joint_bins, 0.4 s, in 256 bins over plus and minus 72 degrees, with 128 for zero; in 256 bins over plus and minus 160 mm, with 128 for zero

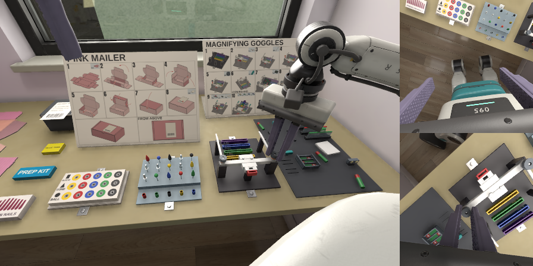R joints 44 94 -28 129 -77 101 114, 297 -384 80, -1 0 -100, 97 24 -1, 18. L joints 156 11 -104 75 -27 107 -114, 304 27 386, 0 0 -100, 0 -100 0, 128. Torso joints 218. Base. Head -33 40. Camera 141 -47 413, 64 -42 -64, -55 -84 0

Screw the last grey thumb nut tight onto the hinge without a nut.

126 128 130 128 128 128 205 65 128 128 128 128 128 128 128 255 128 128 128 128 128 128
